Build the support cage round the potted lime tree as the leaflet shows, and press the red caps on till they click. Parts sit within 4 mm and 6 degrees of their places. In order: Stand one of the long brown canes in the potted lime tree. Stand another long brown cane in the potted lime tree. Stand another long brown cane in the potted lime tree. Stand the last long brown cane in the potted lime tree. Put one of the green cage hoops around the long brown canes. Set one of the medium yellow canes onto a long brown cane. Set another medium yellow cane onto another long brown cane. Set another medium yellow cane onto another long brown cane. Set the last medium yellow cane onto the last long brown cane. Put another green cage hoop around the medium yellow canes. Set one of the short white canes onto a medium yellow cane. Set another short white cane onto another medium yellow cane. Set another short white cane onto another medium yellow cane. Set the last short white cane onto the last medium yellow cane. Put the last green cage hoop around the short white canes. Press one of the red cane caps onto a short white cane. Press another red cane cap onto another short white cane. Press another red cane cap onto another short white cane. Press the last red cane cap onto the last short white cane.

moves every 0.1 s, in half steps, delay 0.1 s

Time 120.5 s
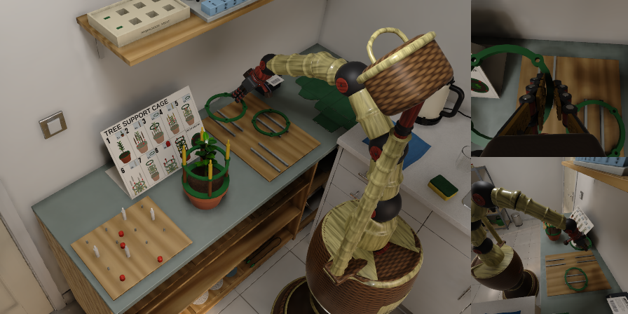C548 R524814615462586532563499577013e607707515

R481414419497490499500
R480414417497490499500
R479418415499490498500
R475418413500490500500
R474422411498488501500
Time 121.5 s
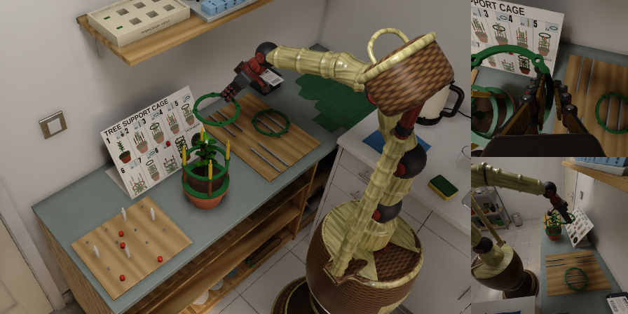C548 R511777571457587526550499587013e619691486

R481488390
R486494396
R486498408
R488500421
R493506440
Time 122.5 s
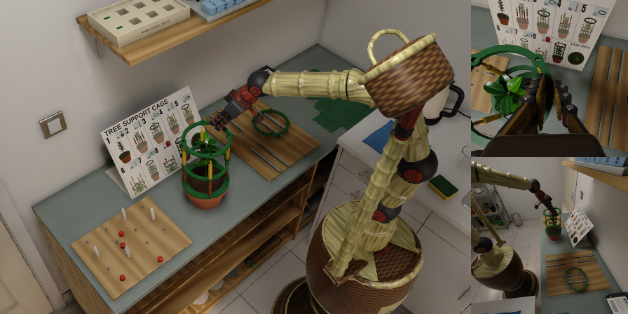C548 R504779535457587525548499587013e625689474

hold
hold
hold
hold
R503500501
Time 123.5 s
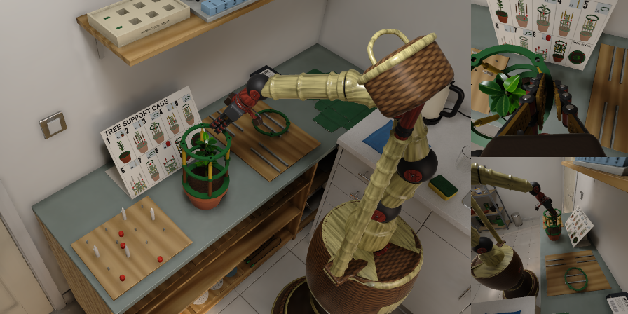C548 R504782535457587525548499588013e625689474

R504506499
R504506499
R504506499
R503508498
R502508499
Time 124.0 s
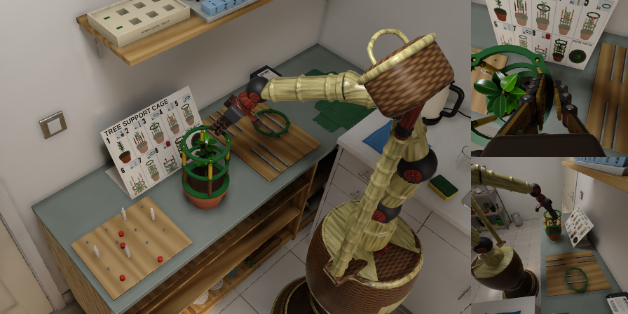C548 R504785535457587525548499588013e624690475

R502506499
R503506501
R504506499
R504508499
R503506498
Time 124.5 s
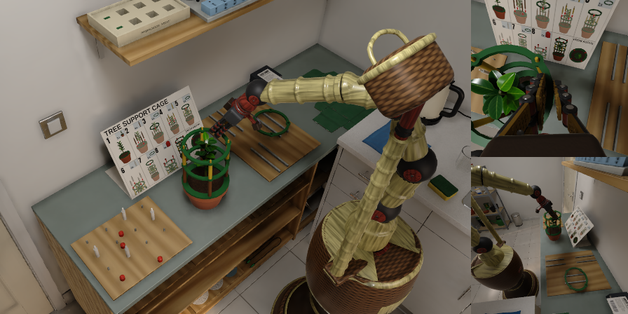C548 R504787535457587525548499588013e623690475

hold
R504498499500498500500
hold
hold
hold
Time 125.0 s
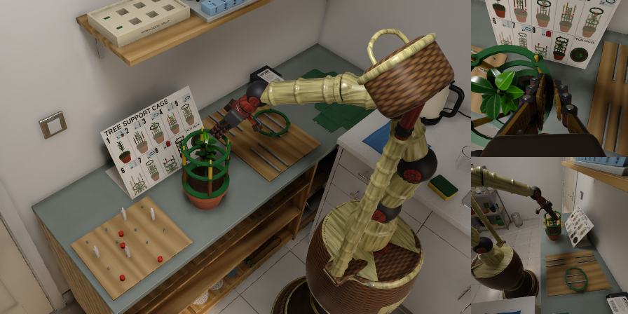C548 R504789535456587524548500588013e623690475

R502498499500500500512
hold
hold
hold
hold
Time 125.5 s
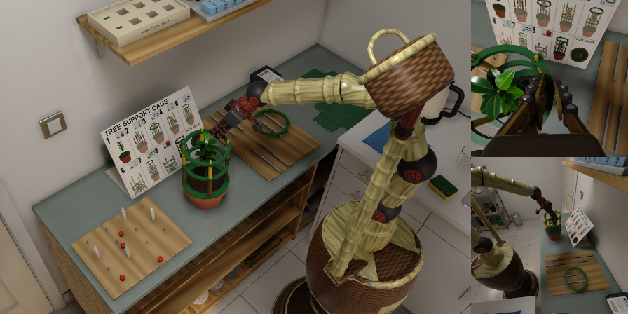C548 R504789535456587524548500588017e623690476

hold
hold
hold
R503466501500500500507
R503438501
R500420500500498500500
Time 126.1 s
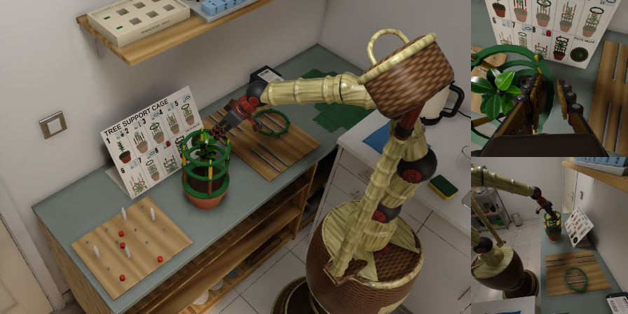C548 R504788535456587524548500588025e623690475

R497432495
R481442482500496500500
R467452465500494500500
R450468444500494500500
R443486430500494500500
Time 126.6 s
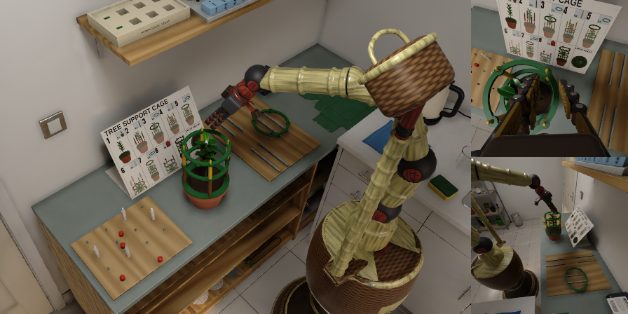C548 R500772532456587523545500589032e625688474

R436502420
R434510416499494503500
R433520415499494503500
R435530418498494501500
R437542424498494501500
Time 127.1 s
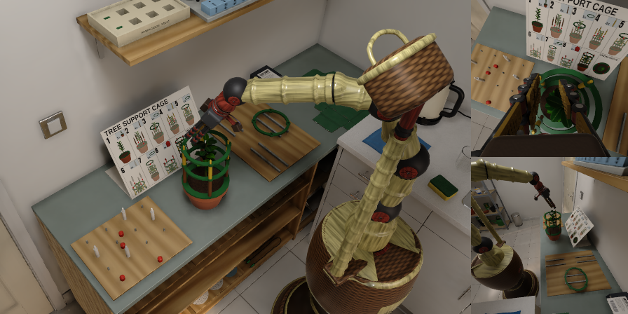C548 R483773513455587521541499591032e615690473

R442554431498494501500
R447570439499494503500
R454582446499494503500
R462592458498494501500
R469596465498494501500
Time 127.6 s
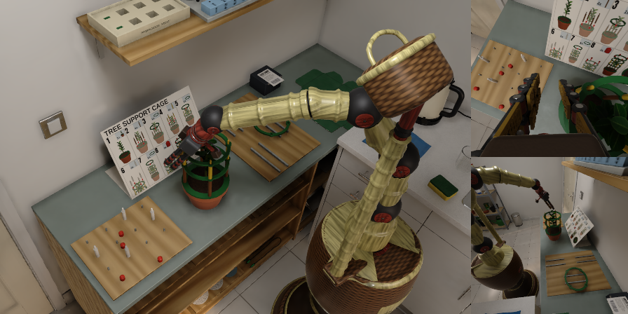C548 R468789496454587519537499593032e600696471

R474602472499494503500
R478602474499494503500
R481602479
R483598482498496501500
R486592483
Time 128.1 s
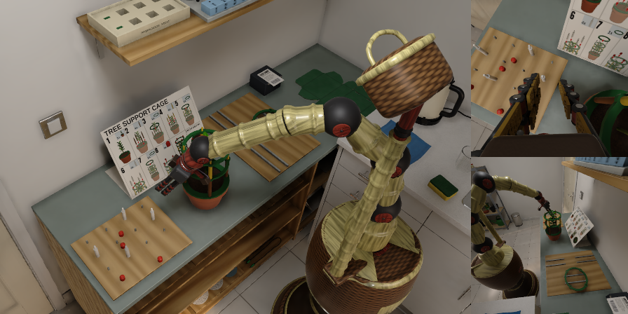C548 R460814489453587517533500594032e586705470

R487580487501496502500
R491566489
R494552492
R498528494
hold
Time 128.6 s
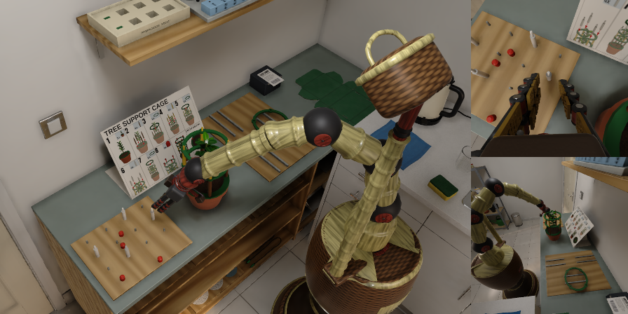C548 R456834485453587516531499595032e576714470

hold
hold
R503498501
hold
hold
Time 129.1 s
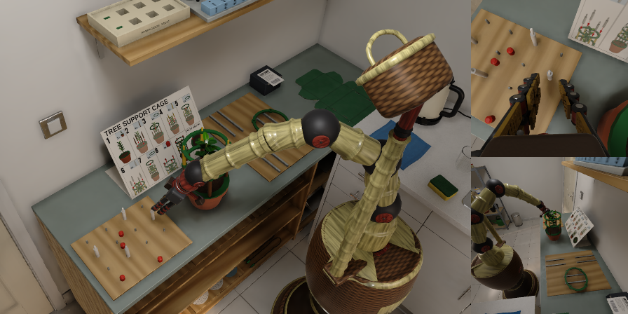C548 R456836485453587516531500595032e576715470

R503496501
hold
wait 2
R488518503
R472540509
R466558513
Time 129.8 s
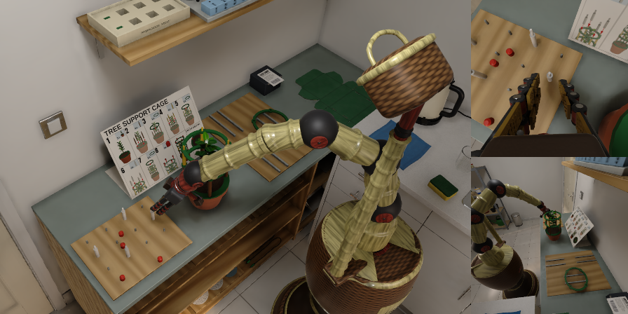C548 R454838486453587516531500595032e575715470

R467554512
R477548508
R486540504
R492532503
R496524501
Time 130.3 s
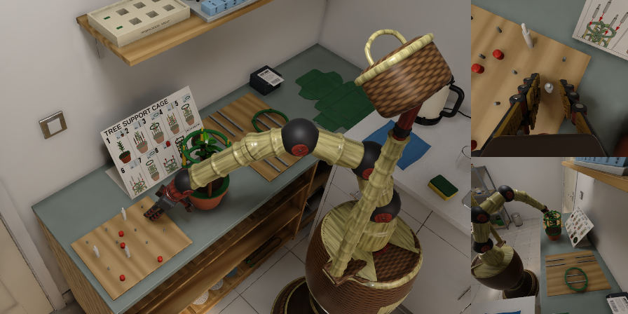C548 R448852488453587516531499595032e564726472

R497514499
R502504499
hold
hold
hold
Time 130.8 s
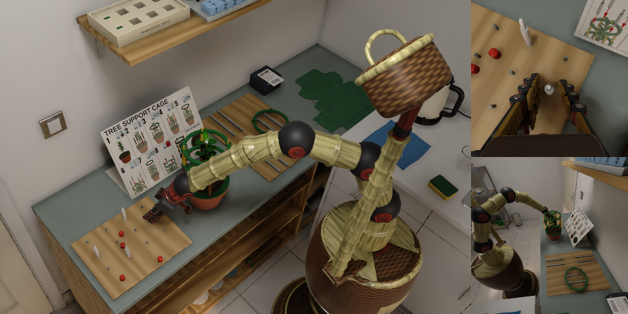C548 R447855488453587516531500595032e562729472

hold
R502494499
hold
hold
R504496499
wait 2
R502496499498500501468
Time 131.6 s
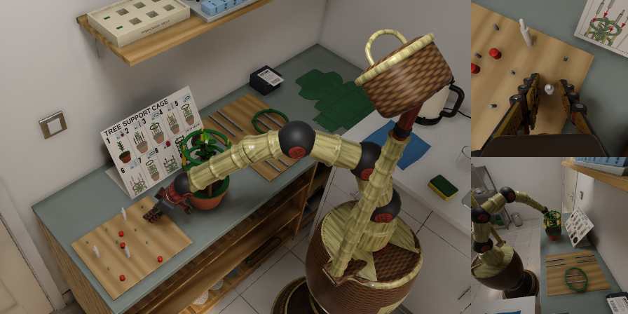C548 R447855488453587516531500595032e562729472

hold
R504496499500500500500
hold
hold
hold
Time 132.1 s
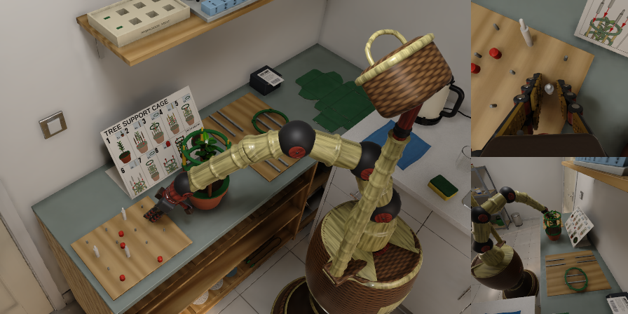C548 R447855488453587516531500595020e563728472

hold
hold
hold
hold
hold
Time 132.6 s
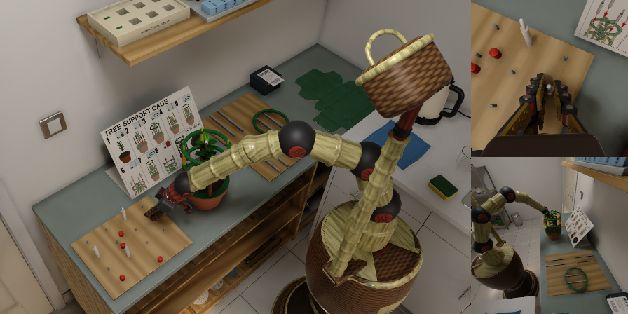C548 R447855488453587516531500595012e562728472

hold
R502474499
R503448501
R507418503
R513404508
R519390514
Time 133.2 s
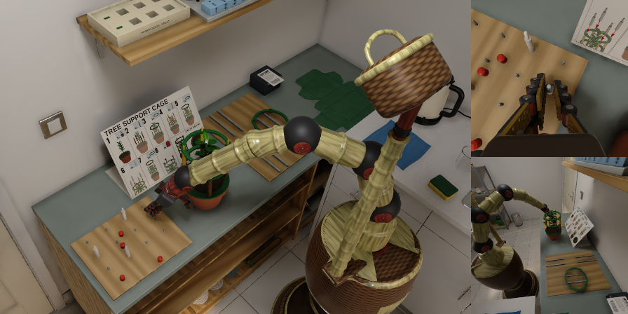C548 R447844489452587516531500595012e566724472

R524388518
R527386523
R529388526
R531386528
R532388527499498498500
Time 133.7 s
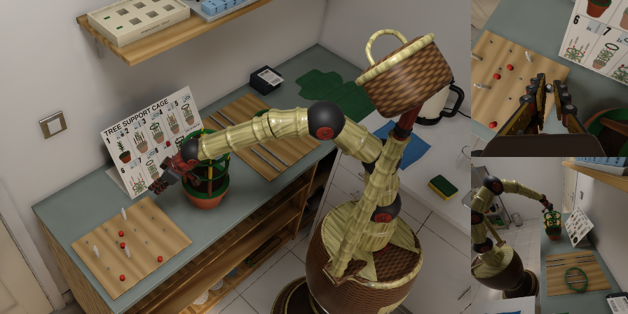C548 R453817494452586515531500595012e579710473

R533388528
R537390530
R541394533
R543398536
R546410539
